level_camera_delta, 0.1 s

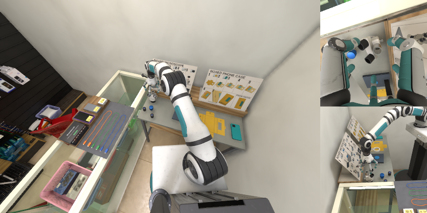R -71 742 719, 1 100 -1, 100 -1 6, 110, tips 0 -63 146, 60 -20 146, 37 51 146, -37 51 146, -60 -20 147. Base. Camera 927, 0 82 57, 100 0 0

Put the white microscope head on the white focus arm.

R497511502501499501501t500500500i501499500m500500500r500500500l500500500 B500500500
